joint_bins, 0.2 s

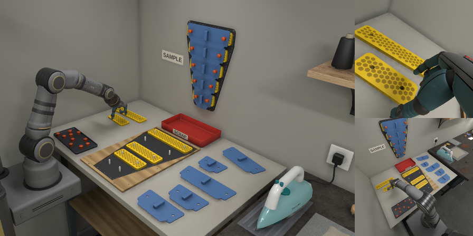R joints -12 16 -1 106 7 18 15, 550 127 54, 3 25 -97, 100 -8 1, 47, tips 13 -1 105, 12 80 106, 5 37 62. Torso joints 484. Base. Camera -373 -1127 809, 66 60 -44, 69 -72 4

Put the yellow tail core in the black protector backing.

122 143 127 119 126 121 137 148 128 128 128 128 128 128 128 128 128 128 128 128 128
